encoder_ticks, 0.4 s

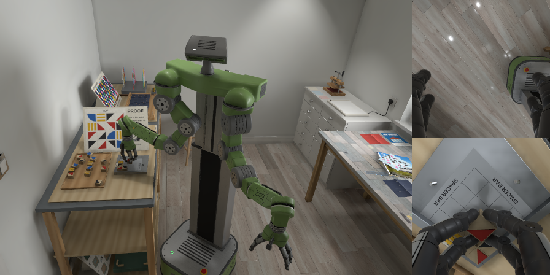R joints 78 -49 69 87 127 138 -35, 137 -458 66, 0 0 -100, 10 100 0, 4, tips 19 -10 146, 18 10 146, -18 11 145, -18 -10 145. L joints 52 -12 75 49 119 149 157, 346 532 140, 0 0 -100, 0 -100 0, 126, tips 18 74 147, 18 -74 147, -18 -74 147, -18 74 147. Torso joints 727. Base. Camera 1140 673 1094, -74 -44 -50, -53 84 5
2934,1492,2838,3043,3495,3622,1651,4,19,-10,146,18,10,146,-18,11,145,-18,-10,145,2634,1915,2905,2611,3400,3746,3838,126,18,74,147,18,-74,147,-18,-74,147,-18,74,147,727,0,0,2048

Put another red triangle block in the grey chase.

2935,1521,2770,3048,3539,3560,1693,0,19,-10,145,18,9,146,-18,10,145,-18,-10,145,2634,1915,2905,2611,3400,3746,3838,126,18,74,147,18,-74,147,-18,-74,147,-18,74,147,727,0,0,2048
